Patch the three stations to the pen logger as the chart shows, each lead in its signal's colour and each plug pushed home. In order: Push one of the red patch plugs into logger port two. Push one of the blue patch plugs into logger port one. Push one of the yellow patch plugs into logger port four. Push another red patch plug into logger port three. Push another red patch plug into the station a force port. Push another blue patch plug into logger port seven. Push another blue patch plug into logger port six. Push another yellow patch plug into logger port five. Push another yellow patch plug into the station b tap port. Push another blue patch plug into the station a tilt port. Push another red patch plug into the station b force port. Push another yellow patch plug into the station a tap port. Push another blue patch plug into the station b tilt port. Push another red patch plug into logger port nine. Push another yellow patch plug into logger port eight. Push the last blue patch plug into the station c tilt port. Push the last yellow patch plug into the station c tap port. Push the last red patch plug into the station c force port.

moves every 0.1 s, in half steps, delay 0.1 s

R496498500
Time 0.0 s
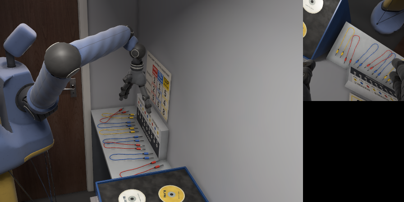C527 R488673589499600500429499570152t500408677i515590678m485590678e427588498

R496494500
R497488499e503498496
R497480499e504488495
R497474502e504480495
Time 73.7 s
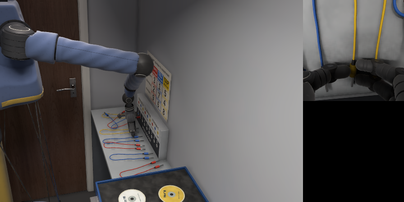C527 R482782693513599503488499599007t500484659i515514659m485513660e493630607

Rt500509495i500495498m500492496
hold
Rt500509495i500495497m500491495
R498498501499502498500
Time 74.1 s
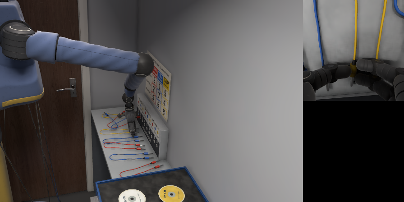C527 R483782693513599502488500599007t500484659i515514659m485513661e493630608

R499494498499510498500
R500492496499520498500
R499490494498526501500t500508495i500496498m500492495
R497492495500528500500t500507496i500497499m500493496e498508501
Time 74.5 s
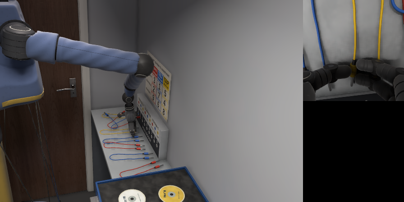C527 R483781692513599500501500600007t500485659i515514659m485513661e493631607

R497496495499528498500
R497500495499528498500i500496498m500492496
R498502492500528500500t500508496
R498504492500528500500t500509495i500495498m500491495
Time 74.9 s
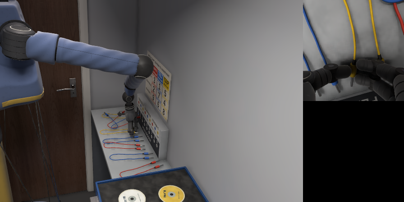C527 R483781690513599497520500598007t500485659i515514659m485513661e493633606

R499502494499528498500t500507496i500497498m500493495
R499502494499524498500i500496498m500492495e497512502
R496500497500514500500
R497498499i500497499m500492496
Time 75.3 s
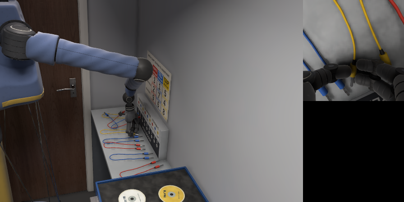C527 R483782689513599494538500592007t500485659i515514659m485513661e492635606

hold
hold
Rt500503498i500498499m500496498
Rt500499500i500499500m500499500
